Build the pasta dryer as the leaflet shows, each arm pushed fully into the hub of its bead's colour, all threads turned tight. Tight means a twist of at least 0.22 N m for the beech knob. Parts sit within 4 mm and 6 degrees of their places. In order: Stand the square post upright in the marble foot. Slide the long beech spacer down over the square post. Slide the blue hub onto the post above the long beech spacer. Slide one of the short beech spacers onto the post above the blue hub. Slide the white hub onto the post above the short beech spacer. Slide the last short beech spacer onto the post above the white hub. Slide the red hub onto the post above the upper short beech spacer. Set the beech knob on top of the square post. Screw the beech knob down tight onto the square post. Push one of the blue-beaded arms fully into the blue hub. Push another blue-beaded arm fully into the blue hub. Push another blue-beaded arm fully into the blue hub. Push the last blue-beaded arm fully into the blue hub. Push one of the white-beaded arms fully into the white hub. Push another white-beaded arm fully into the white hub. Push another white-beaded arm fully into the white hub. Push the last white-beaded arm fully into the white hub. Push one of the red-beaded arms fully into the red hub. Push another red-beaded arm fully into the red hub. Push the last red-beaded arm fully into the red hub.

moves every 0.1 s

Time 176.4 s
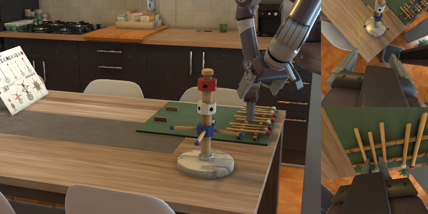C517 R591658734499600501532500595026e585532740 L565588578479579558594500534094e618494572

hold
hold
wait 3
R502499499
hold
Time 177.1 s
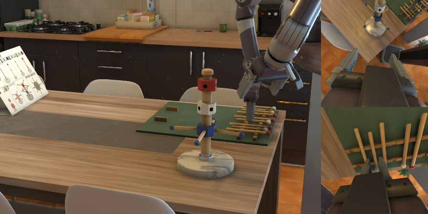C517 R591658733499600501532499595026e585532739 L565588579479579558594500534094e618494572

hold
hold
R501509499
R502518499
R503521499
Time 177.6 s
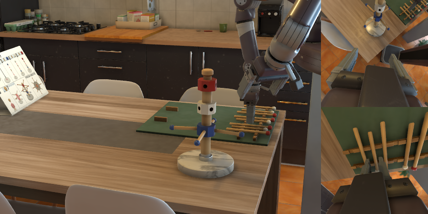C517 R591662733499600501532499595026e585536740 L565588578479579558594500534094e618494572

R502519500
R502517500
R501514500500500500474
R501508499
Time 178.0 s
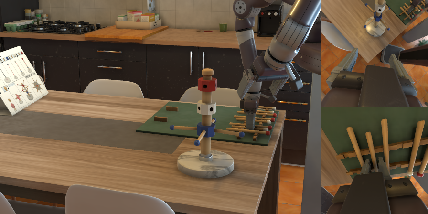C517 R592670733500600501533500595024e584544740 L565588579479579558594500534094e618494572

hold
hold
R501498499
R501488498
